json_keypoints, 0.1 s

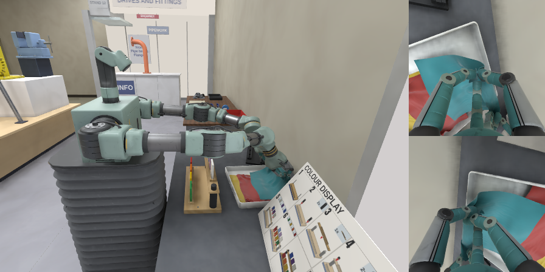R 774 -88 109, 53 -2 -84, -79 34 -51, 10, tips 0 -7 142, -19 -10 133, -8 7 142. L 774 67 107, 52 -2 -85, 84 21 51, 3, tips 0 10 146, 6 -5 144, -9 -5 144. Base. Camera 331 -830 617, 9 93 -37, 100 -9 1
{"right": {"points": [710.3, -85.5, 210.0, 786.2, -93.4, 116.2, 762.6, -83.1, 101.0], "thumb": [0.0, -7.0, 142.0], "index": [-18.6, -10.4, 133.0], "middle": [-7.6, 7.2, 141.5]}, "left": {"points": [711.9, 69.3, 209.8, 784.1, 68.9, 113.2, 764.9, 64.1, 101.6], "thumb": [0.0, 9.8, 145.6], "index": [6.5, -4.7, 144.2], "middle": [-9.5, -5.1, 143.9]}, "base": [0.0, 0.0, 0.000]}

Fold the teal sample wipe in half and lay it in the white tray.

{"right": {"points": [712.1, -85.8, 207.3, 785.2, -92.4, 111.8, 769.5, -85.5, 101.4], "thumb": [0.0, -1.6, 139.1], "index": [-18.5, -10.6, 132.4], "middle": [0.3, -0.7, 135.5]}, "left": {"points": [713.7, 69.7, 207.3, 785.2, 69.1, 110.5, 768.5, 64.9, 100.2], "thumb": [0.0, -1.0, 139.4], "index": [-5.0, 2.8, 136.7], "middle": [1.3, 0.9, 137.0]}}
